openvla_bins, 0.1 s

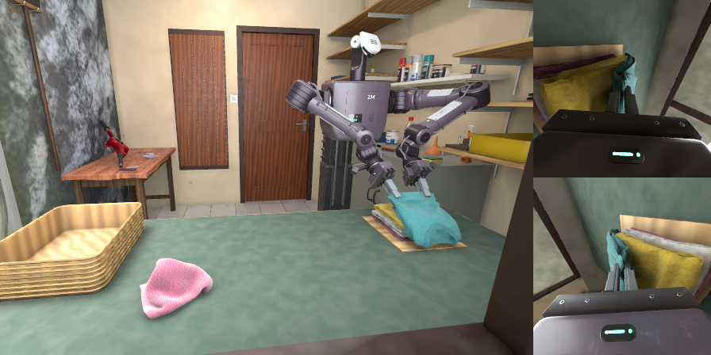R 460 67 970, 30 80 -53, -9 57 82, 8. L 576 64 984, 2 82 -58, 9 -58 -81, 8. Base. Camera 453, 0 -96 -27

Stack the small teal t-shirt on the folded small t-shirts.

127 130 133 127 128 127 18 128 130 133 127 128 128 15 128 128 128
